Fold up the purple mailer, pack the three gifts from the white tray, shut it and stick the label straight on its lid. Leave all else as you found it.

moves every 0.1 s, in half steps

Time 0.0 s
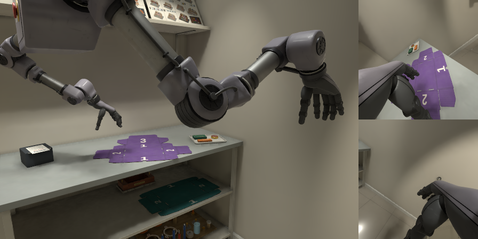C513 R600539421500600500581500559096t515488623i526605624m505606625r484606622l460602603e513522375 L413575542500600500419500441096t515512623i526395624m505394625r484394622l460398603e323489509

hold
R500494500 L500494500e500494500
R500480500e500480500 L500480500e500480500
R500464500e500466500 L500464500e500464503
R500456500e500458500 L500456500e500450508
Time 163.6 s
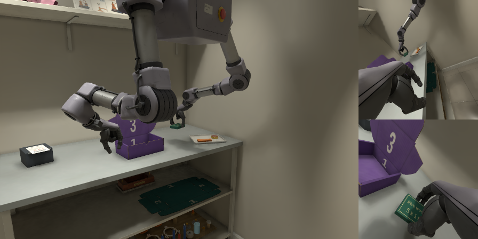C513 R497589607500600501413500548051t515514625i523580625m505580625r488543555l472540551e575516542 L438580471509599515449517416014t515474624i522433625m505456574r489460566l473462560e486527404

R403502432497440500500
R405502434497442500500
R402500434499442501500
R400502432499440501500
R403502432500440500500
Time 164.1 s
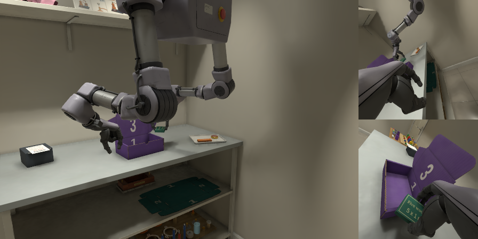C513 R471589589500600500400500495051t515514625i523580625m505580625r488543555l472540551e555525537 L438580471509599515449517416014t515474624i522433625m505456574r489460566l473462560e486527404

R402502434500440500500
R405502434497442500500
R405500434497442500500
R405500434500442500500
R412500438500446500500
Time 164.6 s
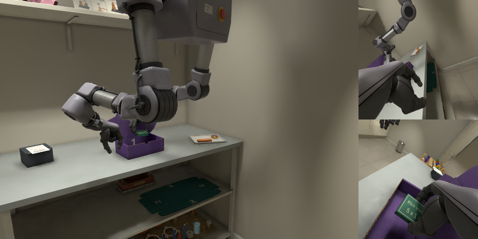C513 R445590571500600500417500444051t515514625i523580625m505580625r488543555l472540551e523528532 L437579471508599515449517416014t515474624i522433625m505456574r489460566l473462560e486527404

R447498463500468500500
R482498487500488500500
hold
hold
R500530503
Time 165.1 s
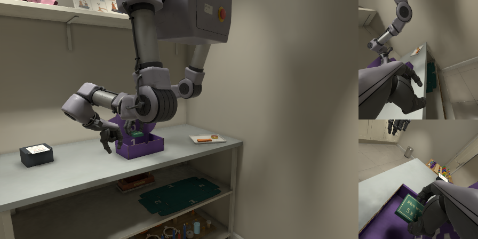C513 R441590567500600500423500436051t515514625i523580625m505580625r488543555l472540551e514526531 L437579471509599515449517416014t515474624i522433625m505456574r489460566l473462560e486527404

R503560506
R503568503
R501568501
R500566500
R500558500
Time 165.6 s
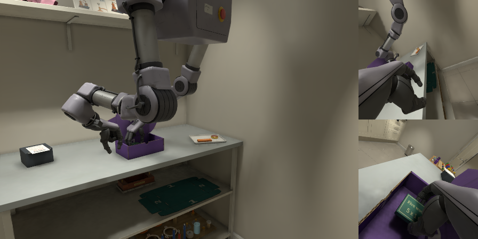C513 R441609568500600500423500436051t515514625i523580625m505580625r488543555l472540551e509524536 L437579471509599515449517416014t515474624i522433625m505456574r489460566l473462560e486527404

R500544500
R499528501
R500514500
R500504500
hold
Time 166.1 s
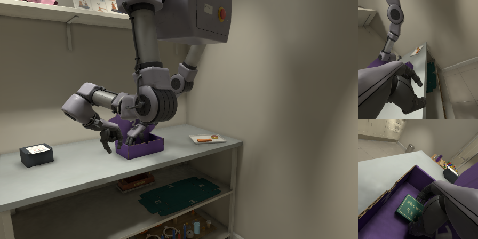C513 R441614568500600500423500436051t515514625i523580625m505580625r488543555l472540551e504521539 L438579471509599515449517416014t515474624i522433625m505456574r489460566l473462560e486527404

hold
Rt501509499i500496500m500496499
Rt500503500i500499500m500499500
Rt500499500i500501500m500501500
hold
Rt500499500i500501500m500501500
Ri500501500m500501500
Rt500497500i500503500m500503500
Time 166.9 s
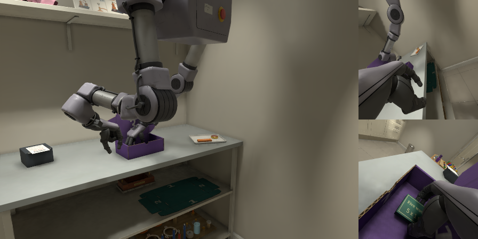C513 R441614568500600500423500436056t515511625i524582625m505582625r488543555l472540551e504521539 L437579471509599515449517416014t515474624i522433625m505456574r489460566l473462560e486527404

Rt500496500i500504500m500504500
Ri500502500r500499502l500499502
Rt500499500i500501500r500499505l500499504
R500498500r500499506l501498505
R500486500r500499505l500499505
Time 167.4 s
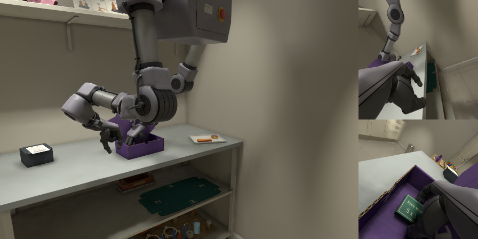C513 R441614568500600500423500436062t515508625i524585625m505585625r488541561l473538556e505521539 L437579471509599515449517416014t515474624i522433625m505456574r489460566l473462560e486527404

R500472500r500499505l500499504
R500450500r500499504
R500430500l500500502
R500418500l500500501
R507422504500504500500
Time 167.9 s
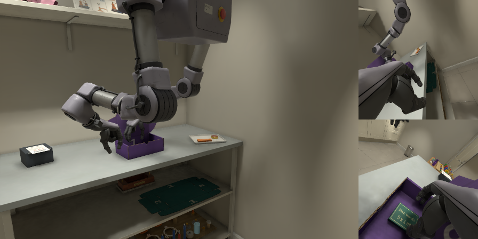C513 R441597568500600501423500436062t515508625i524585625m505585625r489540565l473538559e512525533 L437579471509598515449517416014t515474624i522433625m505456574r489460566l473462560e486527404

R539452523500524500500
R576484543499544499500
R594500551497554500500
R593500552499558501500
R594500553500560500500
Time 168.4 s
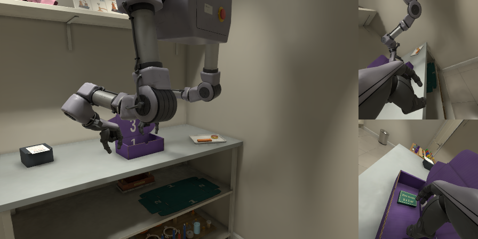C513 R462592580500600500403500476062t515508625i524585625m505585625r489540566l473538559e537529533 L437579471509598515449517416014t515474624i522433625m505456574r489460566l473462560e486527404

R594500553500558500500
R591500553500556500500
R594500553500558500500
R591500551500556500500
R591502551500556500500
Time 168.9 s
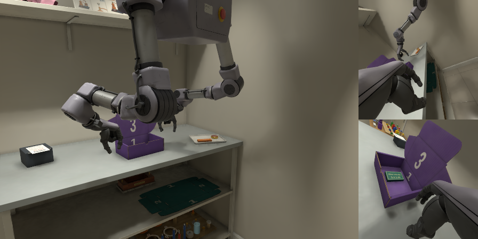C513 R487592594500600499404500529062t515508625i524585625m505585625r489540566l473538559e565523535 L437579471509598515449517416014t515474624i522433625m505456574r489460566l473462560e486527404

R590502552503558500500
R590500552503558500500
R593500552500558500500
R594502553500558500500
R594502553501558499500
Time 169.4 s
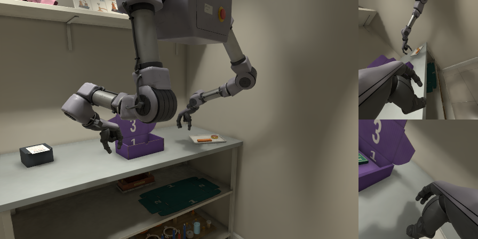C513 R512592608499600500433500574062t515508625i524585625m505585625r489540566l473538559e581514537 L437579471509598515449517416014t515474624i522433625m505456574r489460566l473462560e486527404

R593502552501558499500
R591502553501558499500
R591502553500558497500
R594502553500558497500
R594500553501558499500
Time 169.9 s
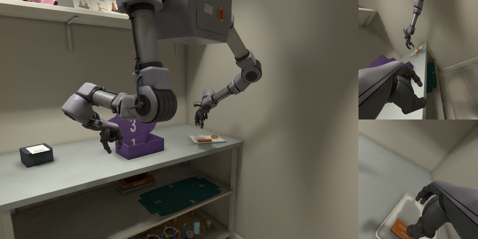C513 R537592623500600500480500598062t515508625i524585625m505585625r489540566l473538559e589506543 L437579471509598515449517416014t515474624i522433625m505456574r489460566l473462560e486527404

R594500553501558499500
R594502553501560499500
R591500553500560500500
R584500549500554500500
R555500530500534497500
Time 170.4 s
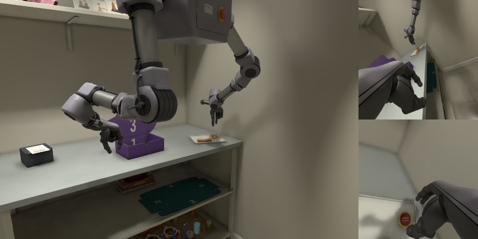C513 R561592636499600500531500595062t515508625i524585625m505585625r489540566l473538559e589502550 L438579471509598515449517416014t515474624i522433625m505456574r489460566l473462560e486527404

hold
hold
hold
R501538504500498500500
R501574507500496500500
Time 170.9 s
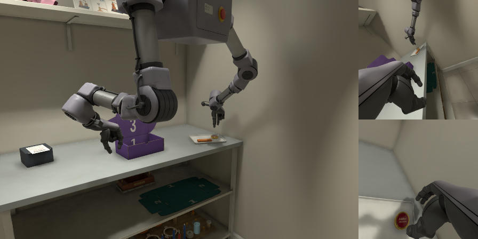C513 R562597637500600500533500595062t515508625i524585625m505585625r489540566l473538559e586504550 L438580471509598515449517416014t515474624i522433625m505456574r489460566l473462560e486527404

R497588500
R499580499
R499562499
R499540499
R500520500
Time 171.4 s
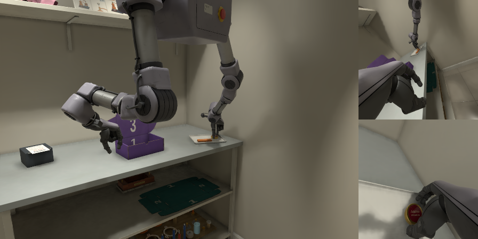C513 R562614637500600500532500595062t515508625i524585625m505585625r489540566l473538559e568516550 L437579471509599515449517416014t515474624i522433625m505456574r489460566l473462560e486527404

hold
R500500500
hold
Rt500501500i500498500m500498500
Rt500504500i500495500m500495500
Rm500495500
Rt500504500i500495500m500495500
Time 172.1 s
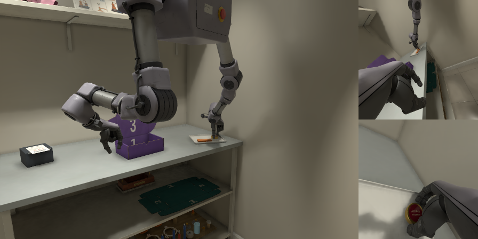C513 R562614637500600500532500595055t515511625i524581625m505581626r489540566l473538559e567517550 L437579471509599515449517416014t515474624i522433625m505456574r489460566l473462560e486527404

Rt500504500i500495500m500495500
Rt500504500i500495500m500495500
Rt500504500i500495500m500495500
Rt500504500i500495500m500495500
Rt500499500i500500499m500495500
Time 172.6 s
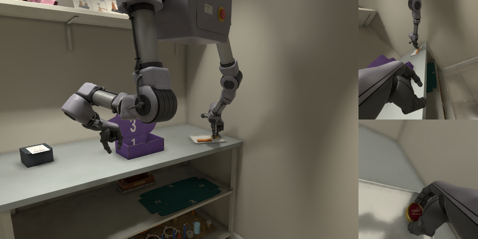C513 R562614637500600500532500595044t515515625i523575626m505574626r489540566l473538559e567517550 L437579471509599515449517416014t515474624i522433625m505456574r489460566l473462560e486527404

Rt500501500i500499500m500499500
Rt501507499i500497500m500498499l500500499
Rt501513498i500495499m500497498r500500497l500500497
Rt501513498i500494499m500495498
Rr500500497l500500498
Rt501512498i499493499m500494498r500500497l500500498
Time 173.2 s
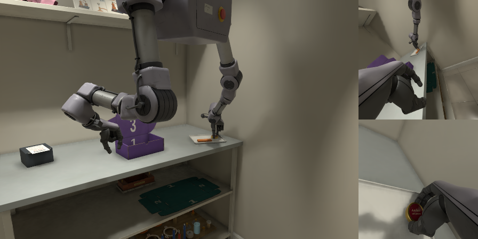C513 R562614637500600500532500595042t515516624i523575625m505573625r489540563l473538557e567517550 L437579471509599515449517416014t515474624i522433625m505456574r489460566l473462560e486527404

Rm500494499l500500498
Rr500500497l500500498
R500498500
R500486500r500501497l500501498
R501470501
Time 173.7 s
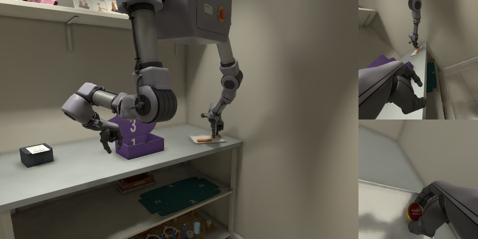C513 R562613637500600500532500595042t515516624i523574625m505573625r488541558l473538554e569516549 L437579471509599515449517416014t515474624i522433625m505456574r489460566l473462560e486527404

R504442501
R500416500500498500500r500501499l500501498
R485408493500492500500
R463412480500484500500
R433440462499470501500
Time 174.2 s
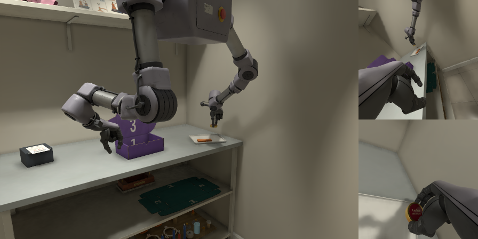C513 R558592635500600501526499597042t515516624i523574625m505573625r488542556l472539551e589503550 L438580471509598515449517416014t515474624i522433625m505456574r489460566l473462560e486527404

R407472448499456501500
R393492442499450501500
R389500441500448500500
R392502444500450500500
R388502439499448501500
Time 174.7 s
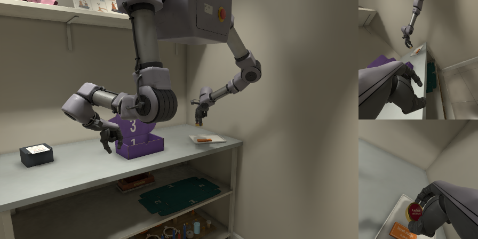C513 R531589620501600500482500598042t515516624i523574625m505573625r488542556l472539551e588508542 L438580471509599515449517416014t515474624i522433625m505456574r489460566l473462560e486527404

R390502442499448501500
R392504441499448501500
R392502441499448501500
R390502439500448500500
R393502439500448500500
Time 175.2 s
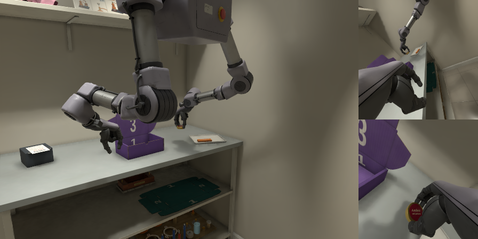C513 R501589604500600500438500578042t515516624i523574625m505573625r488542556l472539551e574520531 L437579471509599515449517416014t515474624i522433625m505456574r489460566l473462560e486527404

R393500436499446501500
R395500438500444500500
R395500438500444500500
R395500435499444501500
R395500435499446501500
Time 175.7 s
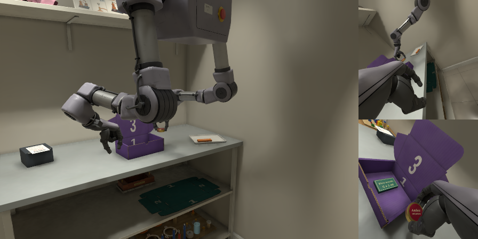C513 R472590587500600500407500538042t515516624i523574625m505573625r488542556l472539551e552529523 L437579471508599515449517416014t515474624i522433625m505456574r489460566l473462560e486527404

R395500435500444500500
R395500435499444499500
R396500437499444499500
R403500441500450500500
R438498462499468501500
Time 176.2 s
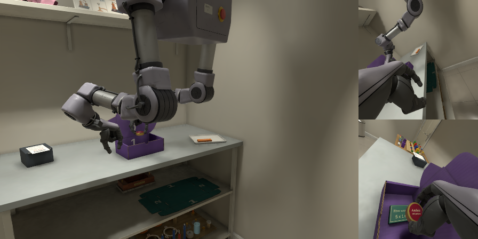C513 R444590570500600500401500488042t515516624i523574625m505573625r488542556l472539551e525530520 L437579471508599515449517416014t515474624i522433625m505456574r489460566l473462560e486527404

R479498487
Rt500512499m500494498r500501499l500501500
hold
hold
hold
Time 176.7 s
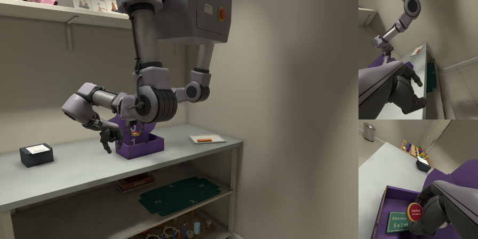C513 R441589568500600500402500483042t514516625i523574625m505573625r488543556l472540551e522529520 L437579471509599515449517416014t515474624i522433625m505456574r489460566l473462560e486527404

R503534500
R501568499
R503580497
R501572499
R501552501
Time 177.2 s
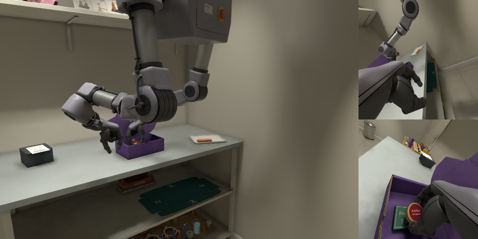C513 R442605567500600499401500483042t514516625i523574625m505573625r488543556l472540551e520529523 L437579471509599515449517416014t515474624i522433625m505456574r489460566l473462560e486527404

R500532500
R500516500
hold
hold
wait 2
Rt501506499i500497499m500497499
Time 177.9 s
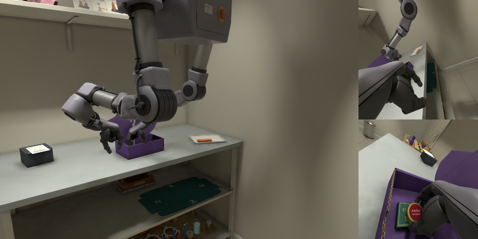C513 R442609568500600500401500483042t514516625i523574625m505573625r488543556l472540551e518528524 L437579471509599515449517416014t515474624i522433625m505456574r489460566l473462560e486527404

Rt499500500i500499500m500499500
Rt500499500i500501500m500501500
hold
Rt501500500i500501500m500501500
Rt500499500i500502500m500501500
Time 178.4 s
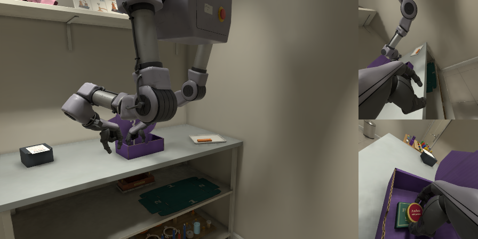C513 R442609568500600500401500483046t514514625i523575625m505574625r488543556l472540551e518528524 L437579471509599515449517416014t515474624i522433625m505456574r489460566l473462560e486527404

Rt500496500i500504500m500504500
hold
Rt501499500i500503500m500505500r500498504l500498504
Rt501501500m500503500r500497506l500499504
R500490500t501502500r500498508l500499505
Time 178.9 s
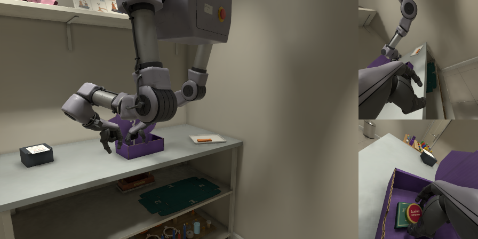C513 R442609568500600500401500483053t515511625i523580625m505580625r488541559l473539554e518528524 L437579471509599515449517416014t515474624i522433625m505456574r489460566l473462560e486527404

R500470500l500499504
R500442500r500500504l500499504
R500418500
R527424513500512500500
R575460536500532500500
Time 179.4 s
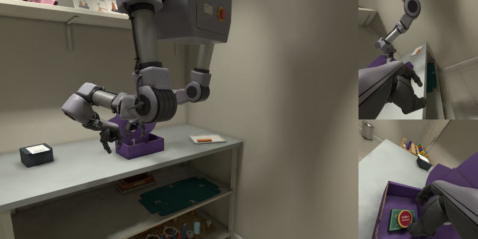C513 R443593569499600500401499486052t515513625i523580625m505580625r489540565l473538559e524530520 L437579471509599515449517416014t515474624i522433625m505456574r489460566l473462560e486527404

R611492554499546499500
R619502559499550499500
R617502559500552500500
R619502559501552499500
R617500557501552499500
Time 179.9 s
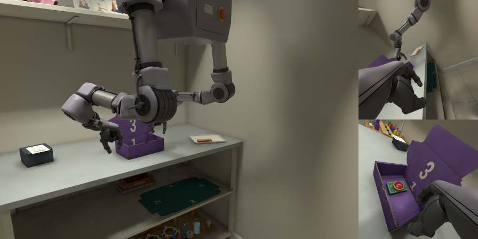C513 R475592584500600500405500532052t515513625i523580625m505580625r489540566l473538559e555528523 L438579471509598515449517416014t515474624i522433625m505456574r489460566l473462560e486527404

R614500557500552500500
R615500558500550500500
R617502559501550499500
R618502558501552499500
R615502555501552501500
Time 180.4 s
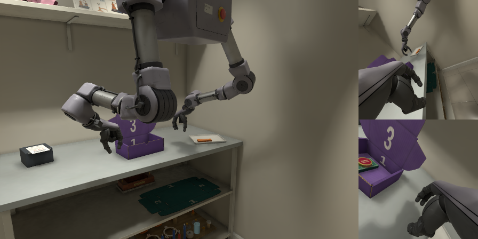C513 R506592600500600500431500573052t515513625i523580625m505580625r489540566l473538559e579517530 L437579471509598515449517416014t515474624i522433625m505456574r489460566l473462560e486527404

R615500558500552500500
R619500559501552499500
R615500558501552499500
R617502557500554500500
R590500546500542500500
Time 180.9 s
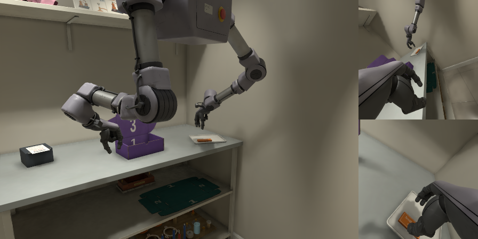C513 R538592615500600499473500596052t515513625i523580625m505580625r489540566l473538559e593503540 L437579471509598515449517416014t515474624i522433625m505456574r489460566l473462560e486527404

R542500523
hold
hold
hold
R500500500
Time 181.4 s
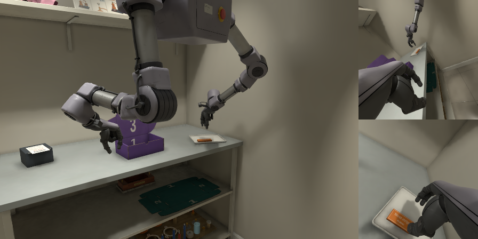C513 R543592618500600500481500598052t515513625i523580625m505580625r489540566l473538559e595501542 L437579471509599515449517416014t515474624i522433625m505456574r489460566l473462560e486527404

R500506500t500502500i500498500m500498500
R500538500500502500500t500501500i500499500m500499500
R499572501t500506499i500497500m500497499r500500499l500500499
R494584500t500501500i500499500m500499500r500500501l500499500
R497576500t500502500i500499500m500499500r500500501
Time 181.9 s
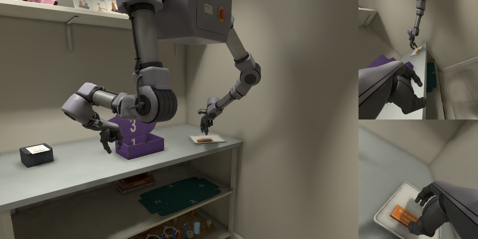C513 R543605618500600499482501598046t515516624i523578625m505578625r489540565l473538559e585511538 L437579471509599515449517416014t515474624i522433625m505456574r489460566l473462560e486527404

R500560500t500505500i500497500m500497500r500500499l500500499
R500540500t500501500i500499500m500499500r500499500l500500501
R500520500r500500501l500500501
Ri500501500r500500501
hold
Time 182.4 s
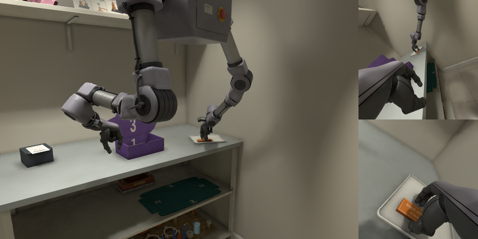C513 R543614618500600500482500598045t515517624i523577625m505577625r489540566l473537560e577517537 L438579471509599515449517416014t515474624i522433625m505456574r489460566l473462560e486527404

hold
Rt500502500i500499500m500499500
R500500500t500505500i500495500m500495500
Rt500505500
Rt500505500i500495500m500495500
Rt500504500i500496500m500495500
Rt500504500i500496500m500495500
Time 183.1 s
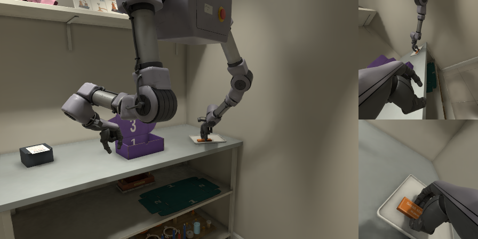C513 R543614618500600500482500598033t515523625i523571625m505571625r489540566l473537560e577517537 L437579471509599515449517416014t515474624i522433625m505456574r489460566l473462560e486527404

Rt500499500i500495500m500498500
Rt500502500i500499500
Rt501507498i500499499m500498499r500500499l500500499
Rt501513497i500498499m500496498r500500497l500500497
Rt501513497i500495499m500495498
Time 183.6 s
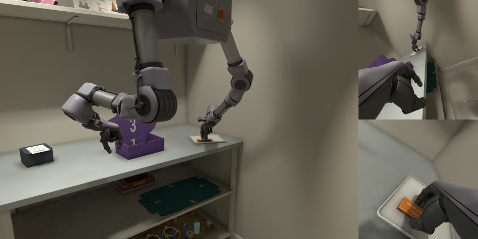C513 R543614618500600500482500598030t515524624i523570625m505569625r489540565l473537558e577517537 L437579471509599515449517416014t515474624i522433625m505456574r489460566l473462560e486527404

Rt501510498m500494498r500500497l500500497
Rr500500497l500500498
Rr500500497l500500498
Rr500500497l500500498
R500498500
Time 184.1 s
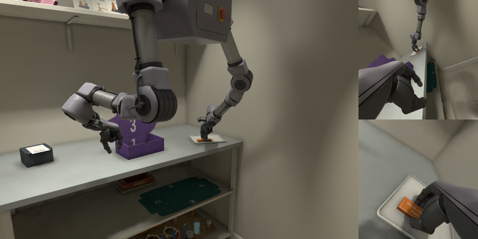C513 R543614618500600500482500598029t515525624i522569625m505569625r489540560l473537555e577517537 L437579471509599515449517416014t515474624i522433625m505456574r489460566l473462560e486527404

R500486500t500510498r500501497l500501498
R500470500
R501440501
R499414501r500501498l500501498
R486406494500490500500
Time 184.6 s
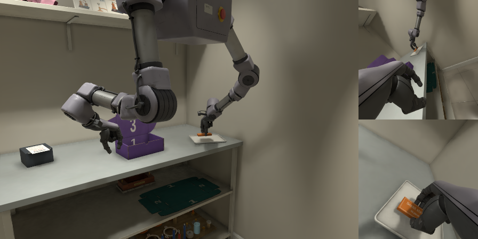C513 R543602618500600500482500598029t515525624i522569625m505569625r488541557l473539552e587510538 L437579471509598515449517416014t515474624i522433625m505456574r489460566l473462560e486527404

R465414484500476500500
R441442474500460500500
R424470465500448500500
R414490461500442500500
R416498462499442501500
